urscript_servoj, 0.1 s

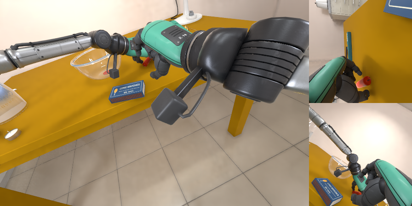R joints 104 20 -69 115 -152 36 -131, 546 210 865, 37 68 -64, 30 56 77, 29, tips 15 16 125, 16 77 125, 6 43 74, -10 41 66, -21 39 60. L joints -15 119 39 92 113 -24 -63, 754 345 766, 64 31 -70, -42 91 1, 26, tips 15 -18 125, 15 -75 125, 6 -43 74, -10 -40 66, -22 -39 60. Torso joints 6. Camera 308 45 992, 60 46 -66, 41 -88 -24
servoj([1.8118, 0.3576, -1.1990, 2.0044, -2.6602, 0.6205, -2.2870]) # right
rq_move(177) # right
set_thumb([0.015, 0.016, 0.125]) # right
set_index([0.016, 0.077, 0.125]) # right
set_middle([0.006, 0.043, 0.074]) # right
set_ring([-0.010, 0.041, 0.066]) # right
set_little([-0.021, 0.039, 0.060]) # right
servoj([-0.2556, 2.0749, 0.6745, 1.6068, 1.9708, -0.4220, -1.1055]) # left
rq_move(187) # left
set_thumb([0.015, -0.018, 0.125]) # left
set_index([0.015, -0.075, 0.125]) # left
set_middle([0.006, -0.043, 0.074]) # left
set_ring([-0.010, -0.040, 0.066]) # left
set_little([-0.022, -0.039, 0.060]) # left
set_torso([0.006])

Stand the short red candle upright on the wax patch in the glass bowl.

set_index([0.015, 0.077, 0.126]) # right
set_middle([0.006, 0.043, 0.075]) # right
set_ring([-0.010, 0.040, 0.066]) # right
set_little([-0.022, 0.039, 0.060]) # right
servoj([-0.2961, 1.9872, 0.7614, 1.6273, 2.0671, -0.4948, -1.3126]) # left
rq_move(207) # left
set_thumb([0.015, -0.024, 0.125]) # left
set_index([0.015, -0.070, 0.125]) # left
set_middle([0.006, -0.043, 0.075]) # left
set_ring([-0.010, -0.041, 0.066]) # left
set_little([-0.021, -0.039, 0.060]) # left
